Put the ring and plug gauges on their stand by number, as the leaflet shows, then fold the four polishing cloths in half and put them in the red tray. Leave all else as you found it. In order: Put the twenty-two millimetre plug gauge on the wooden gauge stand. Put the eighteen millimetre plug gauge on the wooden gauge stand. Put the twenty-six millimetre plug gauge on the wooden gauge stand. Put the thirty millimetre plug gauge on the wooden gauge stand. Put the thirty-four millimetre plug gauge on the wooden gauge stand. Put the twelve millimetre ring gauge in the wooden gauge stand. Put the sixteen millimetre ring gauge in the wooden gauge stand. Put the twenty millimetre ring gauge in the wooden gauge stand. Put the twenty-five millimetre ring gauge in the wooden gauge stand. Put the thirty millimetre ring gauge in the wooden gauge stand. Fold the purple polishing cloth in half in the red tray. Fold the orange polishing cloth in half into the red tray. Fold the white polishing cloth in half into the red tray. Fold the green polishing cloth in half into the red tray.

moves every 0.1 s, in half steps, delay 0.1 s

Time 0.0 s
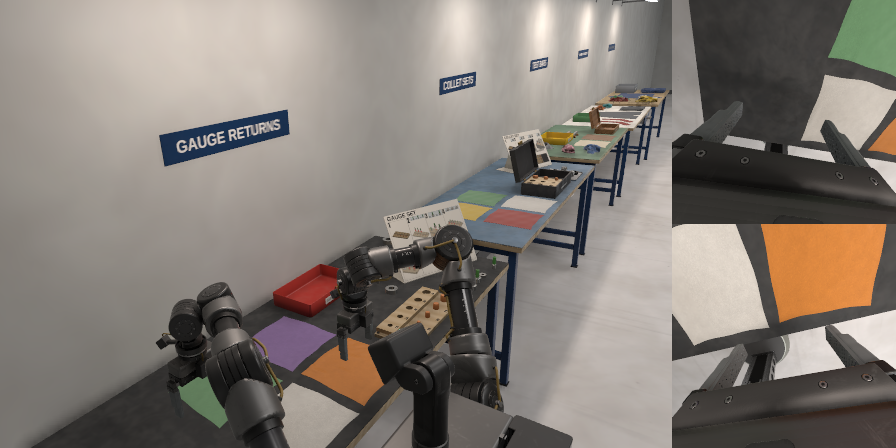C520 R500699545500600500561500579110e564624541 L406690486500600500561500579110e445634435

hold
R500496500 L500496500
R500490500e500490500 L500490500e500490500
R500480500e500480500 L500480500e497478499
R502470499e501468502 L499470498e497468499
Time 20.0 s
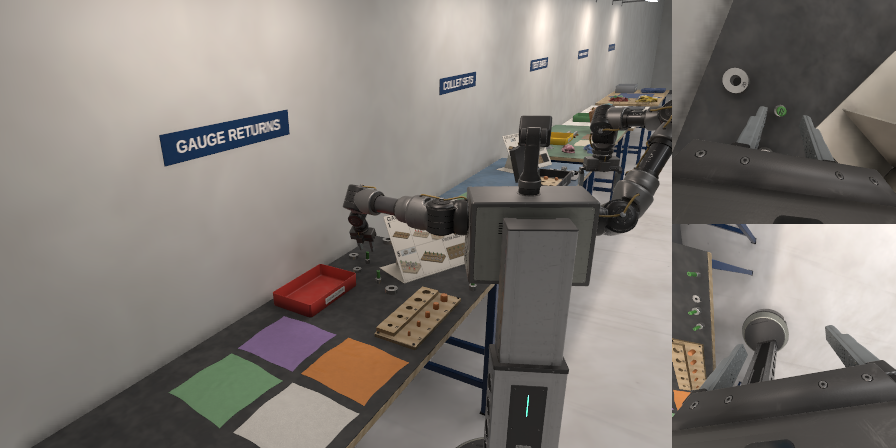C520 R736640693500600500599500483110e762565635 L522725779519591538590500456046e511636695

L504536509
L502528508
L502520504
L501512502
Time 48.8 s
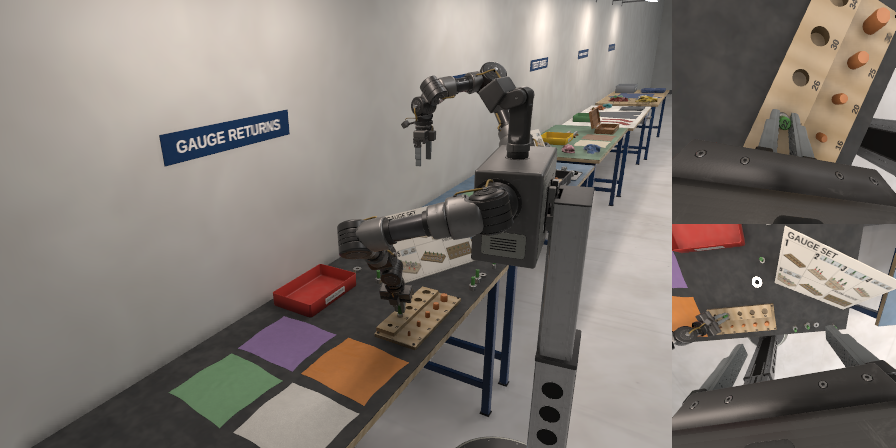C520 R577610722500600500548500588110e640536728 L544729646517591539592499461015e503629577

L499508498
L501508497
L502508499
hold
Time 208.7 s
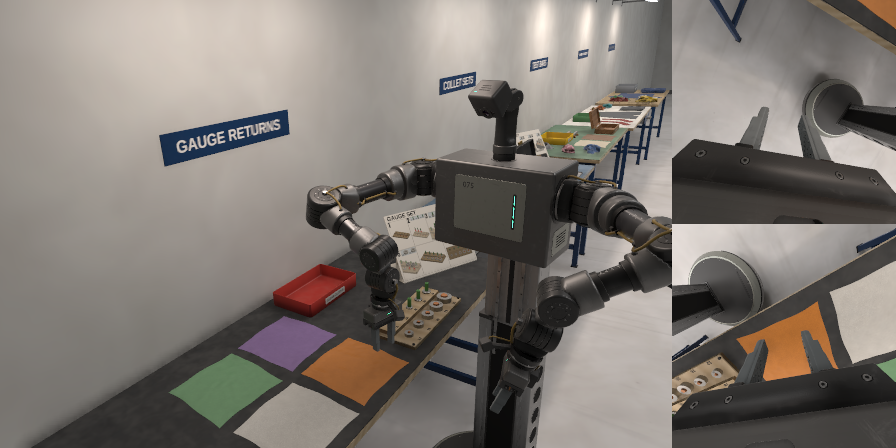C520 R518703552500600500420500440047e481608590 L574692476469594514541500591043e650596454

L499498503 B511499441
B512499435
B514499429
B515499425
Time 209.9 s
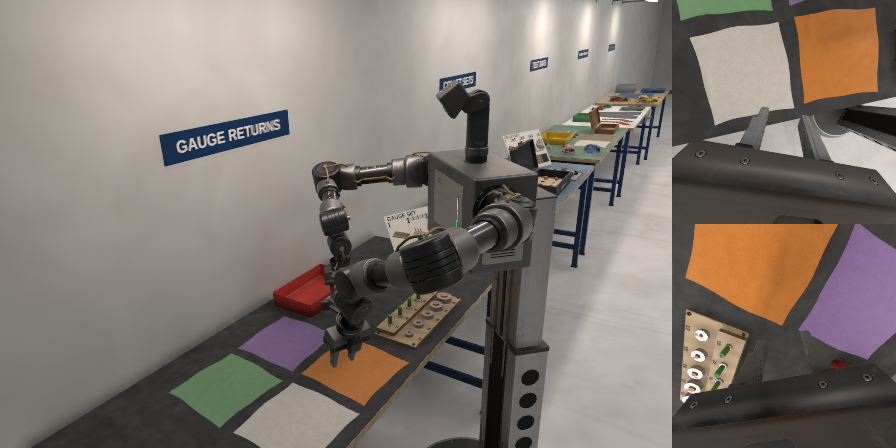C520 R491703619500600500400500501047e484608670 L487692525484594530589500547043e536596460

B514499427
B514499431
B513499437
L501500497 B511499444
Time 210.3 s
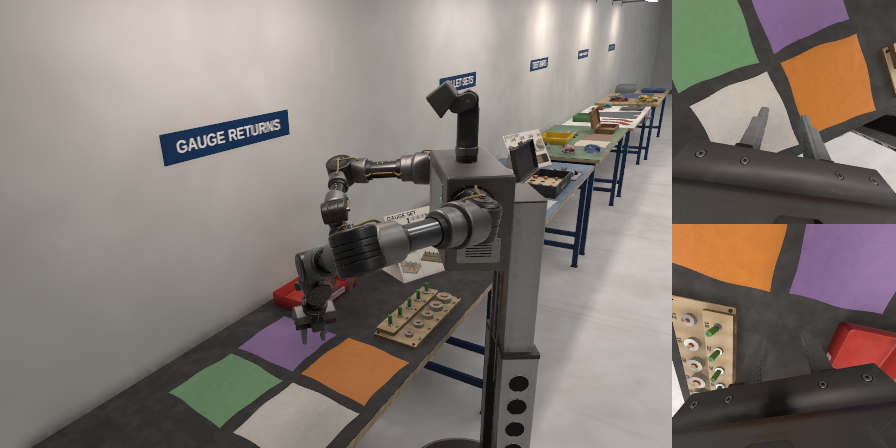C520 R492703642500600500403500522047e496608694 L468692551491594533596500527043e502596478

L501500497 B509499452
B508499460
R501498497 B507499467
B505499476
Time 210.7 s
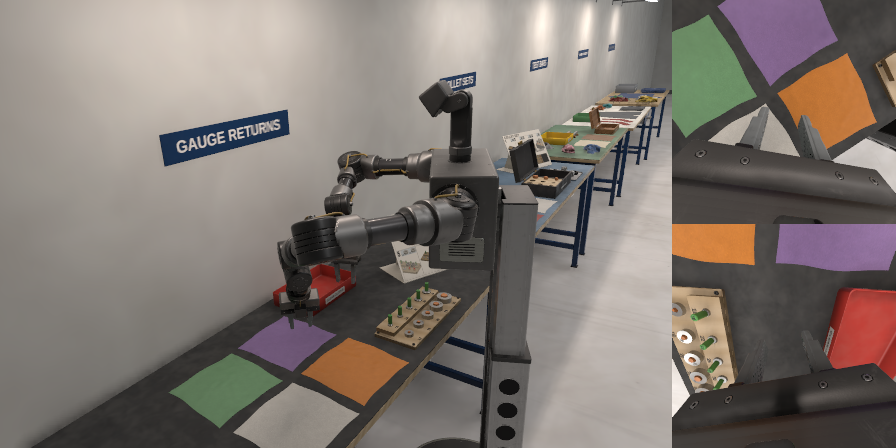C520 R495703657500600500406500535047e507608709 L459692570496594534599500514043e481596494

L501500497 B503499486
R500500496
L502500495
hold
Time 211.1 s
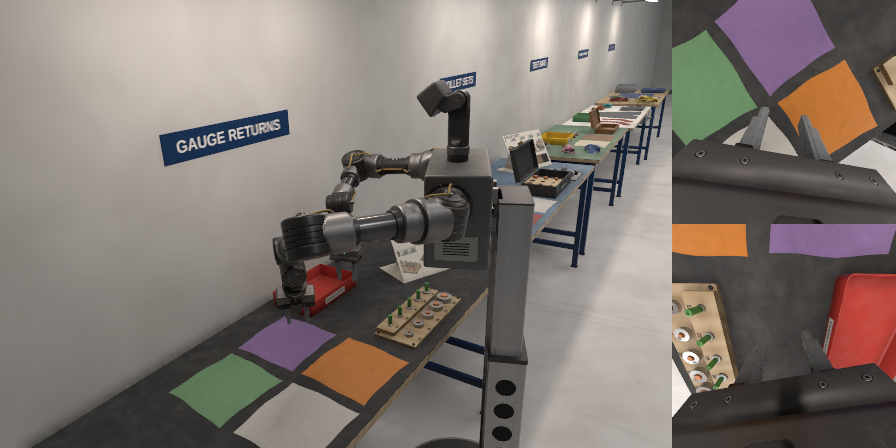C520 R496703661500600500408500539047e511608713 L457692575497594534599500510043e475596499

hold
hold
R499500503
hold
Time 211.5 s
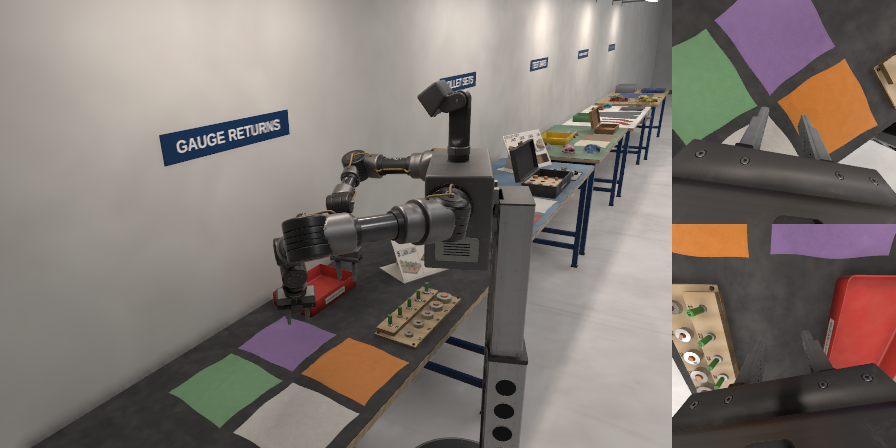C520 R496703660500600500408500539047e511608713 L458692574497594534599500510043e475596499

hold
hold
B500500500
R500510500e500510500 L500510500e500510500
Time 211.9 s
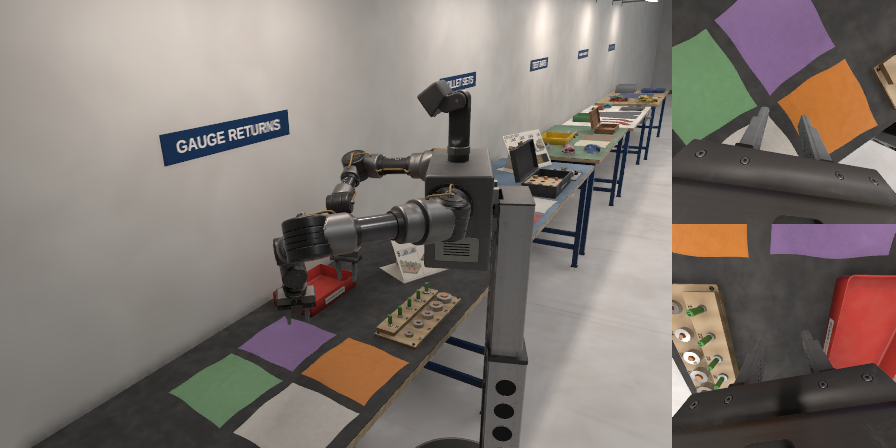C520 R496703660500600500408500539047e511608713 L458692574497594534599500510043e475596499

R500526500e500526500 L501526502e500526500
R500544500e500542500 L500542500e500542500
R500552500e500550500 L500552500e498550501
R500548500e500546500 L500548500e498546501
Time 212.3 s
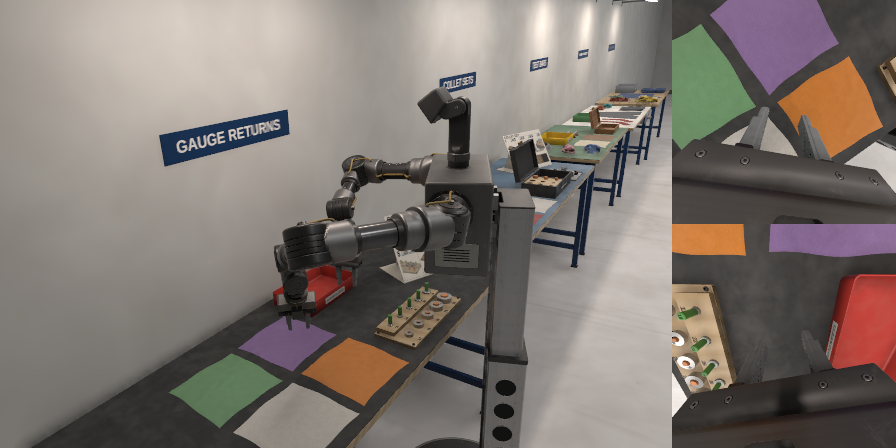C520 R496709660500600500408500539047e511613713 L458699574497594534599500510043e475601499

R500540500e500540500 L500542500e500540500
R500540500e500540500 L500540500e500540500
R501536502e500538500 L502536499e500538500
R500534500e500534500 L502534499e502534499
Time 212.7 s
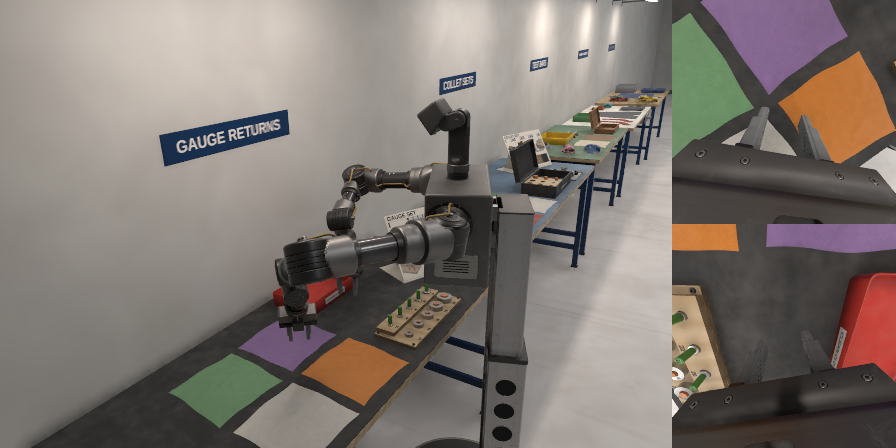C520 R496719660500600500408500539047e511622713 L458708574497594534599500510043e475610499

R500532500e501534502 L500532500e502534499
R500522500e501526502 L500522500e502528499
hold
hold
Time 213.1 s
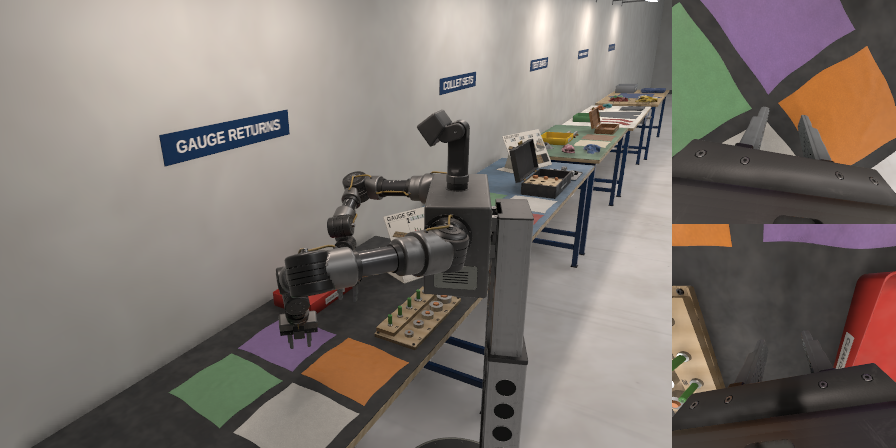C520 R496724660500600500408500539047e511629713 L458714574497594534599500510043e475617499

hold
hold
L500502500
hold
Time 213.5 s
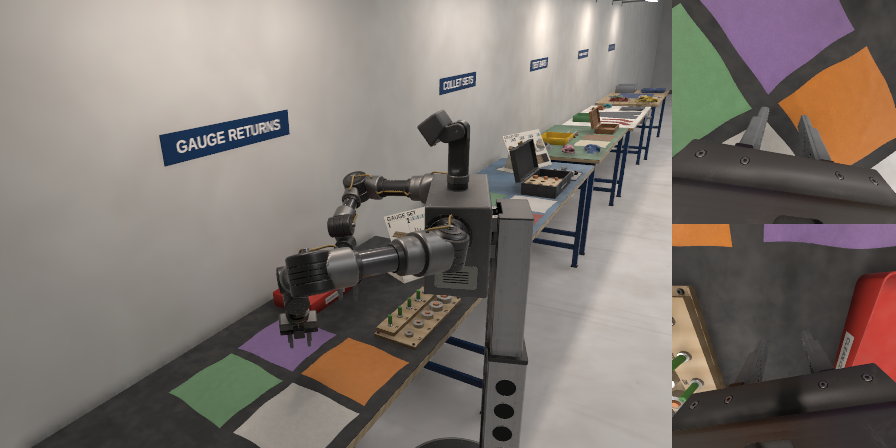C520 R496724660500600500408500539047e511629713 L458713574497594534599500510043e475617499

hold
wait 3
R496500496 L496502504498504501500
R488500493 L490504512496508502500
R478500487 L483506520494512501500
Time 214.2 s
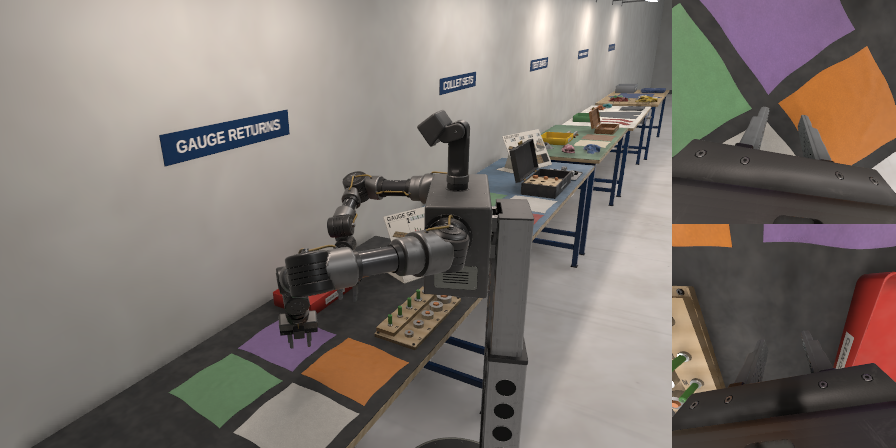C520 R496724660500600500408500539047e511629713 L457714574497594534600500509043e475617500

R467498483 L477510525492516502500
R458498478 L469512533488522504500
R454498474 L463514538487528504500
R450498471 L460514542487528504500
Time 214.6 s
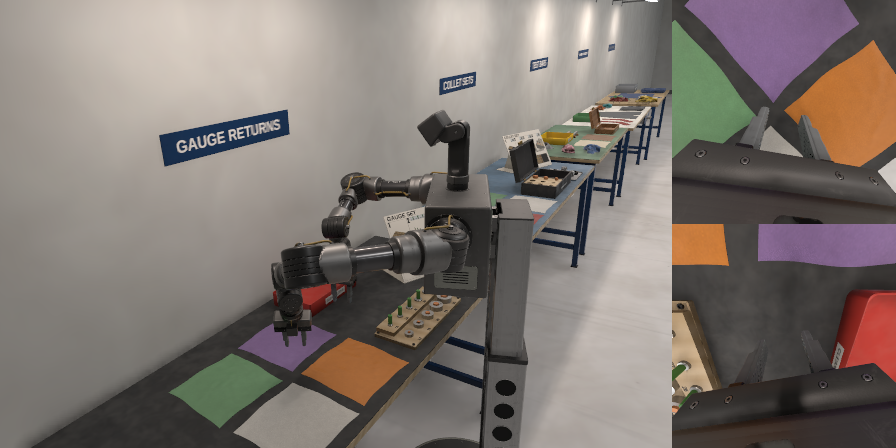C520 R489724657500600500408500539047e508629708 L453716579499596528600502497043e471617510

R450498471 L460516542487528504503
R448498472 L462516541487528504500
R450498471 L461514539486528503500
R450502476500502500500 L460514540487528504500e494512592
